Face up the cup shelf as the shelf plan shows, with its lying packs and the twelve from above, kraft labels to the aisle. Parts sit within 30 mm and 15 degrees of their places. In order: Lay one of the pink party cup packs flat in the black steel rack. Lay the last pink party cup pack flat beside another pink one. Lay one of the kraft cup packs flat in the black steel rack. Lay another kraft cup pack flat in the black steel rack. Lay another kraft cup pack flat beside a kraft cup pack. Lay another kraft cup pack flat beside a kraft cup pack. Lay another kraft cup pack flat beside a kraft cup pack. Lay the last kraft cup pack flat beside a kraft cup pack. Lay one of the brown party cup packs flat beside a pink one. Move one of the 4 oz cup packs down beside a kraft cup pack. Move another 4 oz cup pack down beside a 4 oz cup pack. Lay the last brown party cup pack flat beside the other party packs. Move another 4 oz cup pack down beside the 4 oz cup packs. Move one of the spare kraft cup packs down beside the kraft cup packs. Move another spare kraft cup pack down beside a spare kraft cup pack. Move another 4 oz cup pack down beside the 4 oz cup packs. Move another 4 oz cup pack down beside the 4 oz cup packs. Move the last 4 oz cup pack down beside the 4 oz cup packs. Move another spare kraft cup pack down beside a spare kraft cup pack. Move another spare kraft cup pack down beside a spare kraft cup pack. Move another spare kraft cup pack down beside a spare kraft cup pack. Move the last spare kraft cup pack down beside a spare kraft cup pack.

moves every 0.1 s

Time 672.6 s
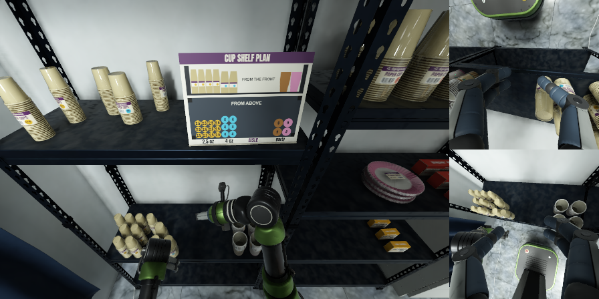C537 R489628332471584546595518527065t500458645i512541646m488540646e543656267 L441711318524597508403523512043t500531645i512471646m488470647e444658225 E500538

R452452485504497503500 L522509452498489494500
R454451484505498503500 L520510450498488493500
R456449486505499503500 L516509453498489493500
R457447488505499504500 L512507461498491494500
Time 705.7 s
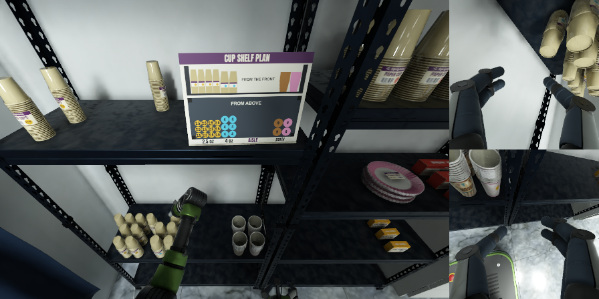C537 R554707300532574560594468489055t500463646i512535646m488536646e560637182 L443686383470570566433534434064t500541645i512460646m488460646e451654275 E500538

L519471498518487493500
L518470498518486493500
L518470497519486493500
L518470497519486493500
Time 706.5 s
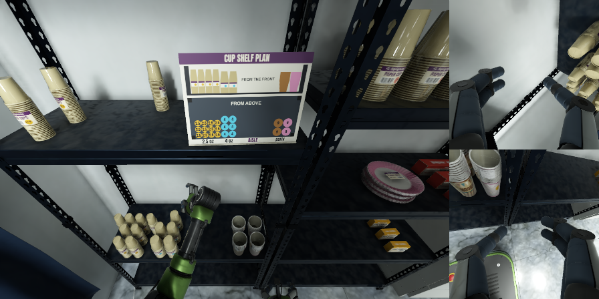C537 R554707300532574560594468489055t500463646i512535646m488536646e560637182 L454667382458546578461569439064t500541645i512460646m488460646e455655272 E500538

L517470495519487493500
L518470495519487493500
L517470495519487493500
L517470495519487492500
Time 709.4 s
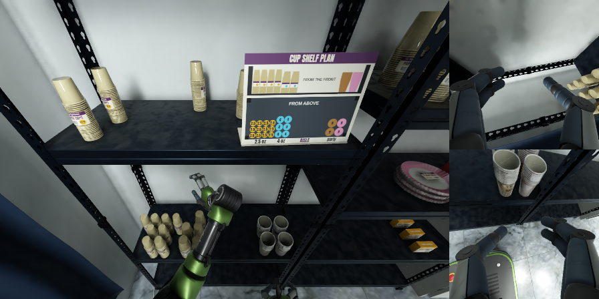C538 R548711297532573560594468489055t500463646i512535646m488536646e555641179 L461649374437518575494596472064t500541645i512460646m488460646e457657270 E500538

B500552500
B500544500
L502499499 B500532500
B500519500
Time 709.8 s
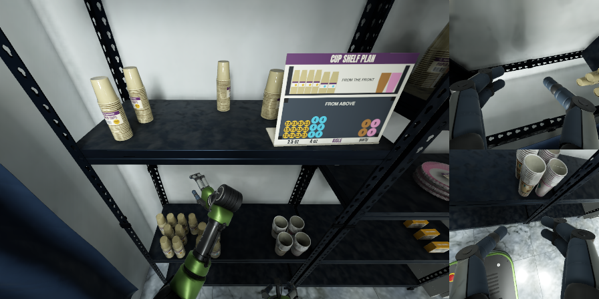C538 R554709298532573560594468490055t500463646i512535646m488536646e562640180 L465647375436518575495596472064t500541645i512460646m488460646e463655270 E500538

hold
hold
hold
hold
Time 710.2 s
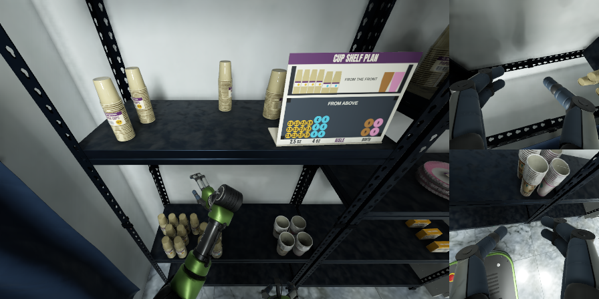C538 R554709298531574560594468490055t500463646i512535646m488536646e561639180 L467646375436518575494596472064t500541645i512460646m488460646e463655270 E500538

hold
hold
hold
hold
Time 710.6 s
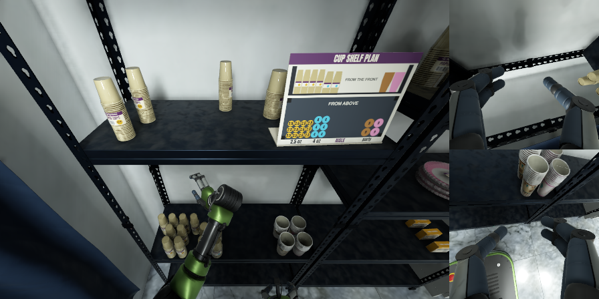C538 R554709298531574560594468490055t500463646i512535646m488536646e562639180 L466646375436518575494596472064t500541645i512460646m488460646e463655270 E500538

hold
L504493497504497498500
L508486494509494496500
L512478491514490494500
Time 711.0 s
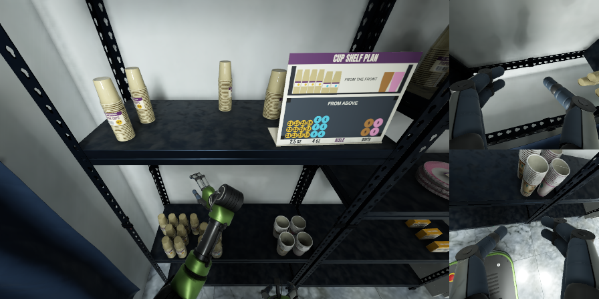C538 R554709298531574560594468490055t500463646i512535646m488536646e562639180 L467645374434516574497597475064t500541645i512460646m488460646e463655271 E500538

L515473488516488494500
L517471486518487493500
L518470485519487493500
L517472483520486492500
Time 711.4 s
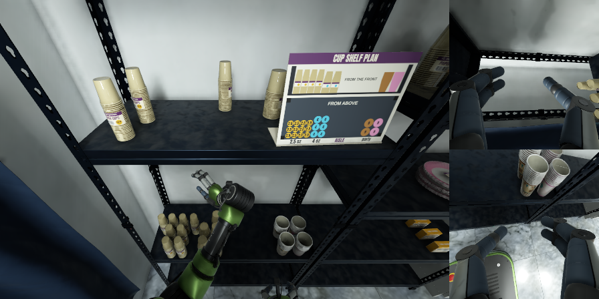C538 R554709298531574560594468490055t500463646i512535646m488536646e562639180 L472635370425508566506600495064t500541645i512460646m488460646e468653272 E500538

L517472482520486492500
L516473480520487493500
L516473479520487493500
L515474478520487493500
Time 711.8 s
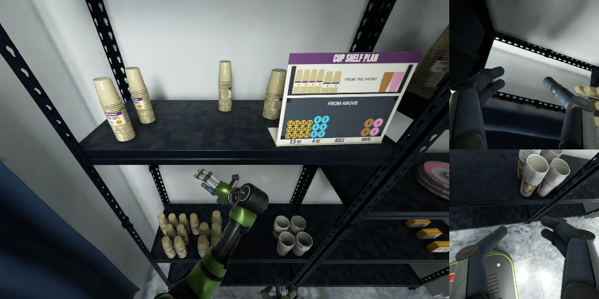C538 R554709298531574560594468490055t500463646i512535646m488536646e562639180 L478626364416501554514597520064t500541645i512460646m488460646e473651273 E500538

L515475477520487493500
L515476477520488493500
L515477476520488494500
L514478474521488494500
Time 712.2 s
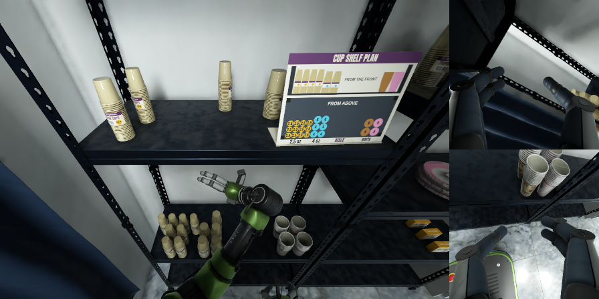C538 R554709298531574560594468490055t500463646i512535646m488536646e561639180 L483618356409497541517588544064t500541645i512460646m488460646e479649274 E500538

L513478471521489494500
L512478466522490494500
L510478461522491494500
L507477457521494494500
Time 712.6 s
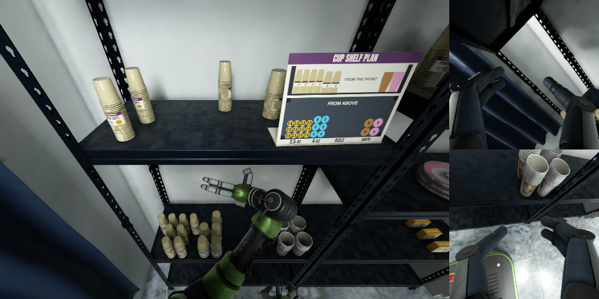C538 R554709298531574560594468490055t500463646i512535646m488536646e561639180 L487610345404495529516573567064t500541645i512460646m488460646e483648271 E500538

L504475455519496494500
L500472460516498495500
L498468467513498495500
L496465475510499495500
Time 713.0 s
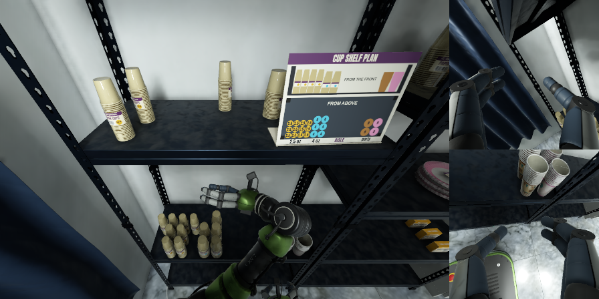C538 R554709298531574560594468490055t500463646i512535646m488536646e561639180 L489601332403496525518557580064t500541645i512460646m488460646e484649267 E500538

L495461479509499495500
L494459480508499494500
L494457479508500494500
L495454479508501493500
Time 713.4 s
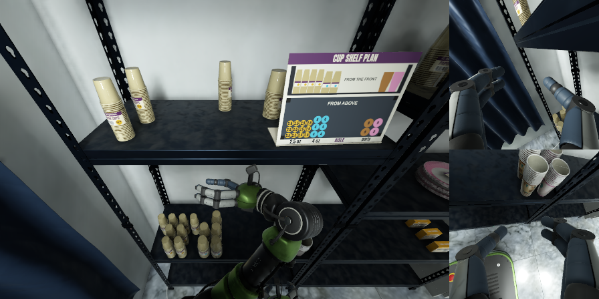C538 R554709298531574560594468490055t500463646i512535646m488536646e561639180 L487588325403500524521547585064t500541645i512460646m488460646e490646268 E500538

L496450481507502492500
L500444486506503491500
L504439494506504490500
L511436506505506488500
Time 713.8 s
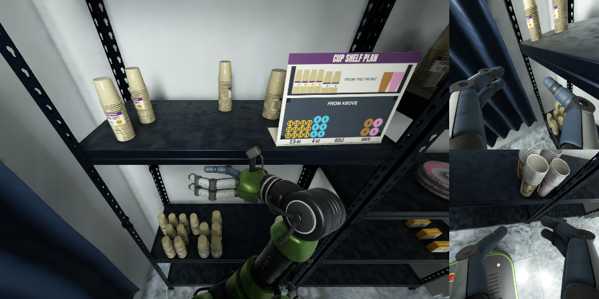C538 R554709298531574560594468490055t500463646i512535646m488536646e561639180 L488570320404508527528538588064t500541645i512460646m488460646e502636271 E500538

L515437517505507487500
L519439527504508487500
L520442534504509488500
L520444538503509488500
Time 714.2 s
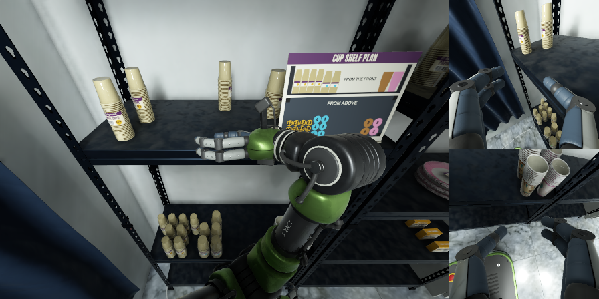C538 R554709298531574560594468490055t500463646i512535646m488536646e561639180 L494550328409521536541528587064t500541645i512460646m488460646e515615280 E500538

L521445540503510488500
L520446540503510487500
L519446541503511487500
L518445541502512486500
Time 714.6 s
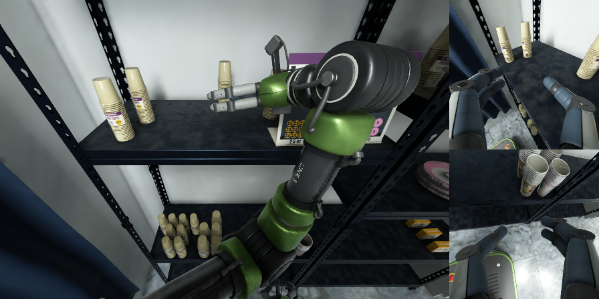C538 R554709298531574560594468490055t500463646i512535646m488536646e561639180 L501532342417533546553519582064t500541645i512460646m488460646e520594290 E500538

L519446541501513485500
L523453543498514484500
L528463544496515484500
L534478544492516485500
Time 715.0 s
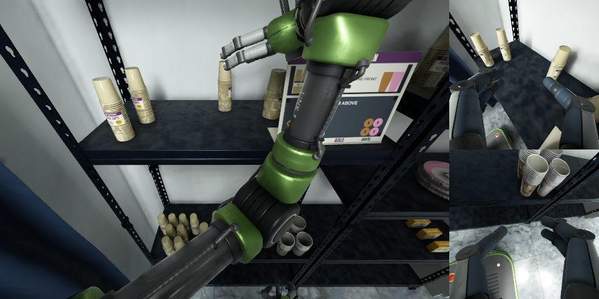C538 R554709298531574560594468490055t500463646i512535646m488536646e561639180 L510516357432547557567509573064t500541645i512460646m488460646e518571299 E500538

L539492542490517485500
L541503540488517486500
L542509538487517486500
L542513536486517486500
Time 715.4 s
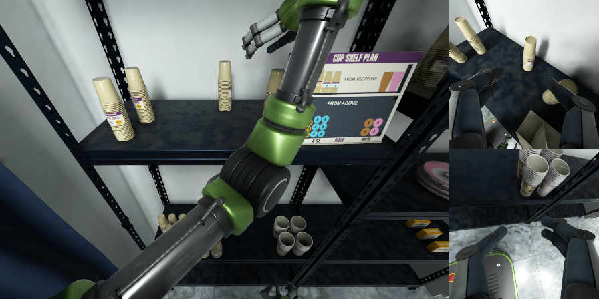C538 R554709298531574560594468490055t500463646i512535646m488536646e561639180 L524515371452563560581506559064t500541645i512460646m488460646e513558305 E500538

L542515532486517486500
L542517526485516487500
L539516519485514488500
L530512511485511490500
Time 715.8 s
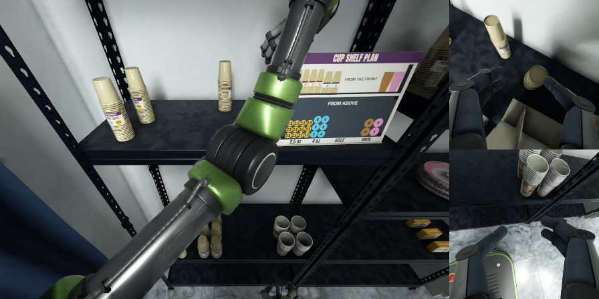C538 R554709298531574560594468490055t500463646i512535646m488536646e562639180 L537519380470577556589502545064t500541645i512460646m488460646e507548308 E500538

L521507505487509492500
L511503501491506495500
hold
L501500499
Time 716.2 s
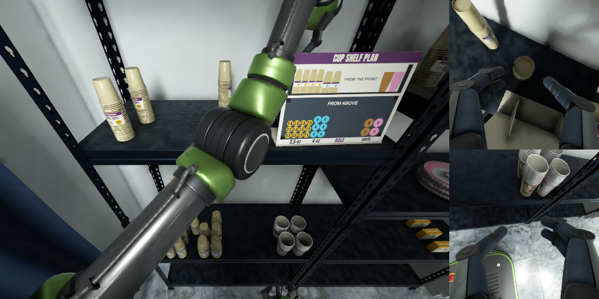C538 R554709298531574560594468490055t500463646i512535646m488536646e561639180 L544522383482586547593500536064t500541645i512460646m488460646e503541309 E500538

hold
hold
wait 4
L498499498
L497499498
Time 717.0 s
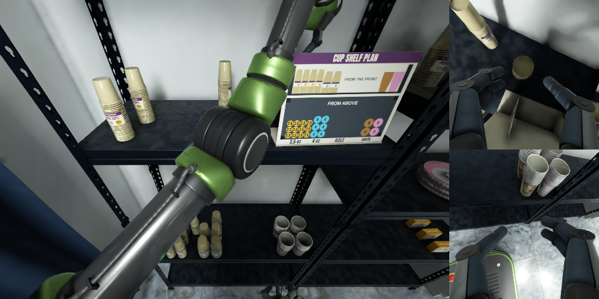C538 R554709298531574560594468490055t500463646i512535646m488536646e561639180 L544522383482587547594500535064t500541645i512460646m488460646e503541309 E500538

hold
hold
hold
hold
L497507503
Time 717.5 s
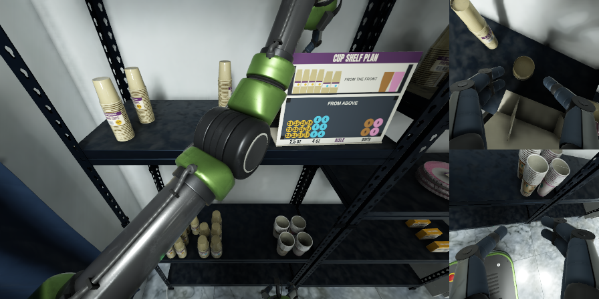C538 R554709298531574560594468490055t500463646i512535646m488536646e561639180 L544522383482587547594500535064t500541645i512460646m488460646e503541309 E500538

L496514507
L494520510
L493521511
L494520510
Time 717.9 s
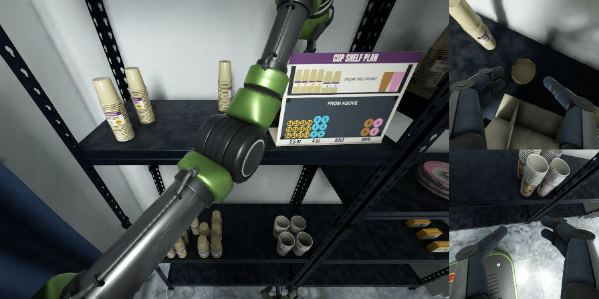C538 R554709298531574560594468490055t500463646i512535646m488536646e561639180 L543527386482587547594500535064t500541645i512460646m488460646e502547312 E500538

L495517508t500496500i500504500m500504500
L496513506t500495500i500505500m500505500
L496510504
L497506502t500496500
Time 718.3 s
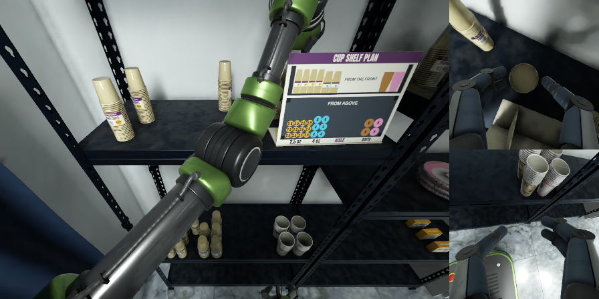C538 R554709298531574560594468490055t500463646i512535646m488536646e561639180 L542532388482587547594500535057t500538645i512463646m488464646e502551313 E500538

Lt500499500
Lt500495499i500504500m500504500
Lt500496500
Lt500495500i500505500m500504500
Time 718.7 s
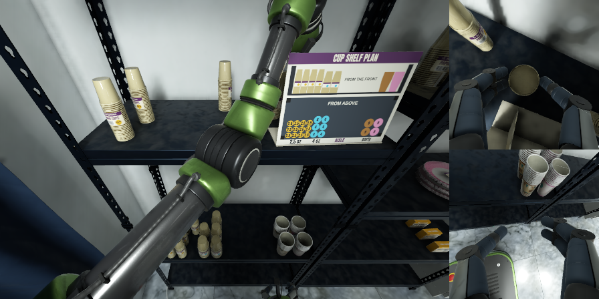C538 R554709298531574560594468490055t500463646i512535646m488536646e561639180 L541534389482587547594500535051t500534645i512466646m488466646e501552314 E500538

Lt500496500i500505500m500504500
Lt500496500i500505500m500504500
Lt500501500i500505500m500499500
Lt500497500i500502500m500502500
Lt500491498i500505499m500506499
Lt500484496i500509498m500511498
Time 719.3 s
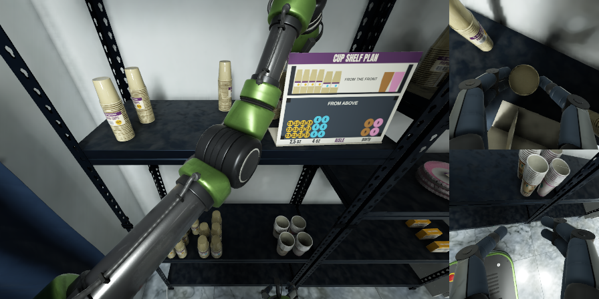C538 R554709298531574560594468490055t500463646i512535646m488536646e561639180 L541534389482587547594500535044t500531645i512471647m488469646e502552314 E500538

Li500511497m500511497
Lt500485496i500512497m500513497
Li500513497
hold
Li500512497
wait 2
L497489498501499500500
